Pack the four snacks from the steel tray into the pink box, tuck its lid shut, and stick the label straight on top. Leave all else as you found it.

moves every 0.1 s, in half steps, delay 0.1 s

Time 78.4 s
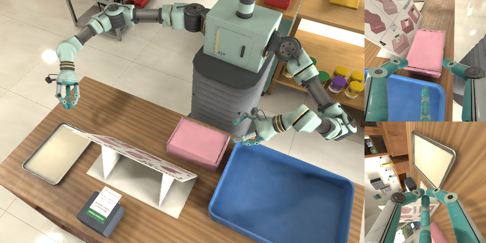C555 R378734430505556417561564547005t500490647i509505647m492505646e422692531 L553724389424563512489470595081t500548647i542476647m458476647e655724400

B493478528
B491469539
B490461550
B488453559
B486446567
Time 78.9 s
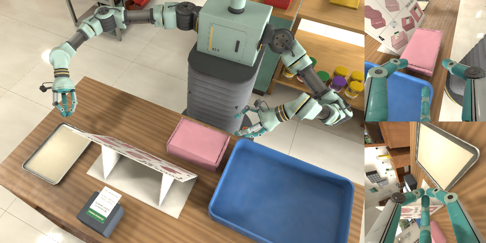C555 R378734418515556418555564554005t500490647i509505647m492505646e411692525 L558724398423563502478470593081t500548647i542476647m458476647e657724418

B485441574
B485437580
B485434583
B484432585
B484432585
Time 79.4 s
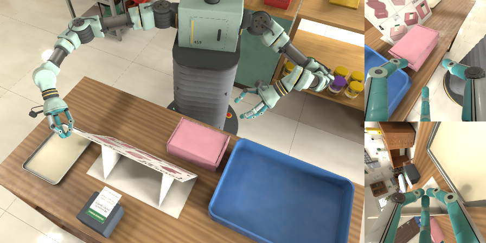C555 R384734391536556425539564567005t500490647i509505647m492505646e388692503 L562724420425563481454470583081t500548647i542476647m458476647e652724464

B484433584
B485436581
B486440576
B487446569
B488452561
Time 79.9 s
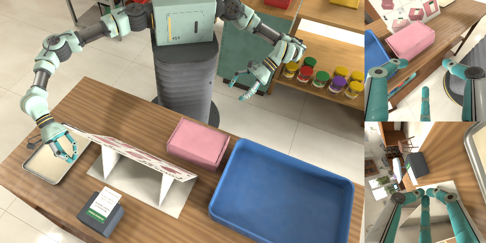C555 R397734365556556439519564575005t500490647i509505647m492505646e370692474 L560723443433563461432470567081t500548647i542476647m458476647e634724512

B489459552
B491467542
B493477530
B496486518
hold
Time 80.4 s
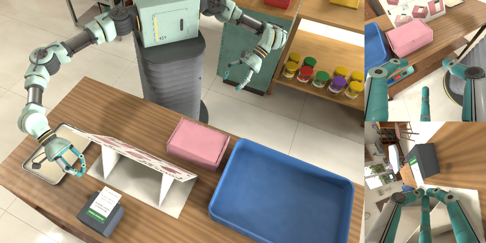C555 R407734353565556448507564577005t500490647i509505647m492505646e363692454 L556723455440563451423470556081t500548647i542476647m458476647e617724537

R504494504
hold
hold
hold
hold
